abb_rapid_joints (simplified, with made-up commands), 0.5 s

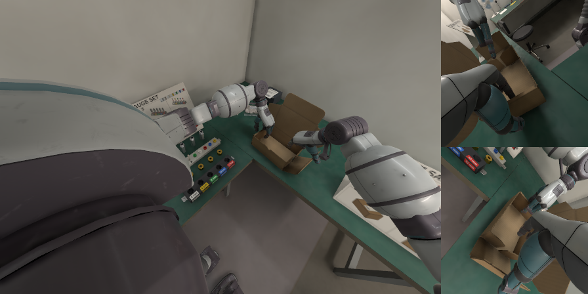R joints 70 20 -69 94 55 -70 -28, 678 101 931, 28 -22 -93, 7 97 -21, 85, tips 21 -13 152, 22 129 153, 9 54 93. L joints 51 41 -32 72 85 -88 -82, 696 349 860, 1 3 -100, 4 100 3, 29, tips 21 -24 153, 22 -92 155, 9 -54 92. Torso joints 543. Base. Camera 108 55 1514, 40 46 -79, 75 -66 0
T_ROB_R: MoveAbsJ [69.8,20.4,-69.0,93.8,55.5,-70.4,-27.6], v10, fine, tool0;
T_ROB_R: g_MoveTo 84.6;
T_ROB_R: Set_thumb [21.5,-13.1,152.0];
T_ROB_R: Set_index [21.6,129.3,152.5];
T_ROB_R: Set_middle [8.9,54.3,92.9];
T_ROB_L: MoveAbsJ [50.9,40.8,-31.7,72.1,84.8,-87.9,-82.0], v10, fine, tool0;
T_ROB_L: g_MoveTo 29.2;
T_ROB_L: Set_thumb [21.2,-23.6,153.3];
T_ROB_L: Set_index [21.9,-92.3,154.6];
T_ROB_L: Set_middle [8.7,-54.0,92.1];
Set_torso [542.9];
Set_base [0.0,0.0,0.0];

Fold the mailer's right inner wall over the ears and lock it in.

T_ROB_R: MoveAbsJ [68.8,23.1,-66.3,96.5,57.9,-67.9,-28.5], v40, fine, tool0;
T_ROB_R: g_MoveTo 81.0;
T_ROB_R: Set_thumb [21.4,-11.4,153.0];
T_ROB_R: Set_index [21.5,126.5,153.7];
T_ROB_R: Set_middle [8.9,55.0,93.0];
T_ROB_L: MoveAbsJ [51.0,40.4,-32.2,71.0,84.3,-88.0,-82.2], v20, fine, tool0;
T_ROB_L: Set_thumb [21.3,-23.7,153.3];
T_ROB_L: Set_index [21.7,-92.2,154.6];
T_ROB_L: Set_middle [8.6,-54.1,99.1];
Set_torso [541.9];
Set_base [-0.1,-0.1,0.0];
